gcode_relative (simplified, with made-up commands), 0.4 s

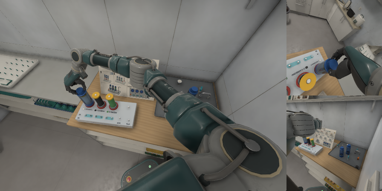R 640 123 208, 1 -1 -100, 4 100 -1, 34, tips 14 20 125, 24 69 126, 6 69 125, -10 40 65, -22 39 59. Base. Head -27 56. Camera 119 -33 738, 50 -25 -83, -45 -89 0

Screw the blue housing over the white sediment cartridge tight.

G91 G1 X0.5 Y-0.6 Z0.1 A0.4 B-0.1 C-31.9 S18.5
M100 (thumb) 0.6 3.8 -1.8
M100 (index) 0.0 -2.4 -0.8
M100 (middle) 0.2 -1.1 -1.0
M100 (ring) 0.0 0.1 -2.1
M100 (little) 0.6 0.0 -2.6
